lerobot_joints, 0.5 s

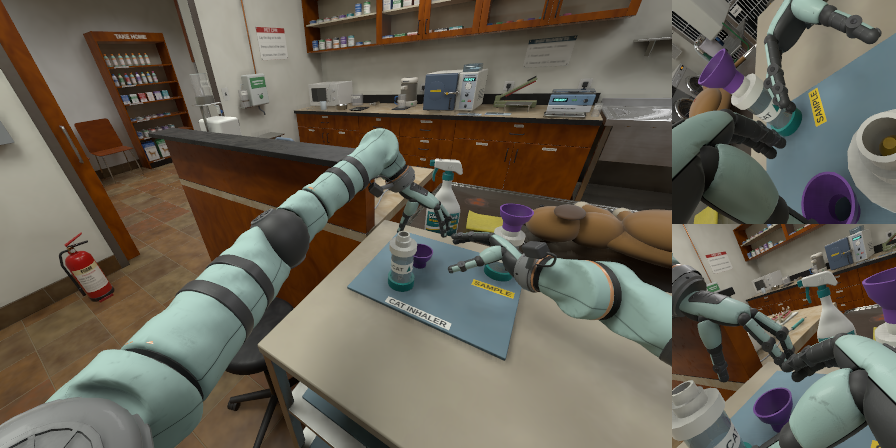R joints 85 32 -72 74 -90 14 -121, 607 125 116, -15 91 -38, 98 19 7, 81, tips 13 -8 104, 18 86 105, 3 87 105. L joints 86 41 -42 38 128 -101 -25, 663 211 109, -1 -1 -100, -36 93 0, 81, tips 13 8 104, 18 -86 105, 3 -86 105. Torso joints 245. Base. Camera 139 53 449, 68 52 -51, 57 -82 -7
{"right_j1.pos": 84.7, "right_j2.pos": 31.9, "right_j3.pos": -71.8, "right_j4.pos": 74.4, "right_j5.pos": -90.1, "right_j6.pos": 13.6, "right_j7.pos": -120.8, "right_grip.pos": 100, "right_thumb_x.pos": 12.8, "right_thumb_y.pos": -8.5, "right_thumb_z.pos": 103.8, "right_index_x.pos": 17.8, "right_index_y.pos": 86.1, "right_index_z.pos": 105.2, "right_middle_x.pos": 3.5, "right_middle_y.pos": 86.9, "right_middle_z.pos": 105.5, "left_j1.pos": 86.5, "left_j2.pos": 40.8, "left_j3.pos": -41.9, "left_j4.pos": 37.7, "left_j5.pos": 128.4, "left_j6.pos": -101.3, "left_j7.pos": -24.9, "left_grip.pos": 100, "left_thumb_x.pos": 12.9, "left_thumb_y.pos": 7.7, "left_thumb_z.pos": 104.1, "left_index_x.pos": 17.8, "left_index_y.pos": -85.7, "left_index_z.pos": 105.1, "left_middle_x.pos": 3.4, "left_middle_y.pos": -85.7, "left_middle_z.pos": 105.5, "t1.pos": 245.3, "forward.pos": 0.0, "left.pos": 0.0, "turn_left.pos": 0.0}

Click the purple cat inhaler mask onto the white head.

{"right_j1.pos": 84.0, "right_j2.pos": 36.0, "right_j3.pos": -68.3, "right_j4.pos": 77.1, "right_j5.pos": -85.9, "right_j6.pos": 17.7, "right_j7.pos": -127.3, "right_grip.pos": 100, "right_thumb_x.pos": 13.0, "right_thumb_y.pos": -8.6, "right_thumb_z.pos": 104.2, "right_index_x.pos": 18.2, "right_index_y.pos": 87.2, "right_index_z.pos": 104.7, "right_middle_x.pos": 3.4, "right_middle_y.pos": 87.1, "right_middle_z.pos": 105.5, "left_j1.pos": 83.4, "left_j2.pos": 39.5, "left_j3.pos": -42.0, "left_j4.pos": 37.9, "left_j5.pos": 124.5, "left_j6.pos": -96.0, "left_j7.pos": -27.5, "left_grip.pos": 100, "left_thumb_x.pos": 13.5, "left_thumb_y.pos": 7.5, "left_thumb_z.pos": 104.7, "left_index_x.pos": 18.1, "left_index_y.pos": -86.4, "left_index_z.pos": 105.2, "left_middle_x.pos": 3.4, "left_middle_y.pos": -85.9, "left_middle_z.pos": 105.5, "t1.pos": 245.3, "forward.pos": 0.0, "left.pos": 0.2, "turn_left.pos": 0.0}
